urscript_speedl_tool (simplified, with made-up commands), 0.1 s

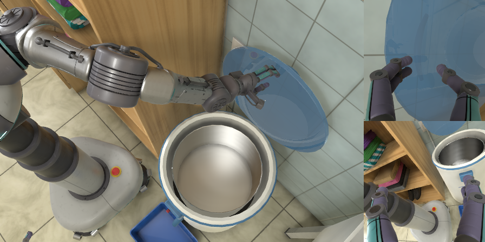R -335 748 -11, 52 35 78, 67 40 -62, 83, tips 0 -50 96, 8 49 97, -8 49 97. L 163 698 362, 81 44 39, -34 89 -30, 28, tips 0 20 96, 8 -19 97, -8 -19 97. Camera 1643, -5 93 35, 100 6 0

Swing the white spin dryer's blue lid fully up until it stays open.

right: speedl(in_tool([0.000, 0.000, 0.000, 0.00, 0.00, 0.00]), a=5)
right: rq_move(0)
right: set_thumb([0.000, 0.000, 0.000])
right: set_index([0.000, 0.000, 0.000])
right: set_middle([0.000, 0.000, 0.000])
left: speedl(in_tool([-0.009, -0.013, 0.025, 0.00, 0.00, 0.00]), a=5)
left: rq_move(163)
left: set_thumb([0.000, 0.000, 0.000])
left: set_index([0.000, 0.000, 0.000])
left: set_middle([0.000, 0.000, 0.000])
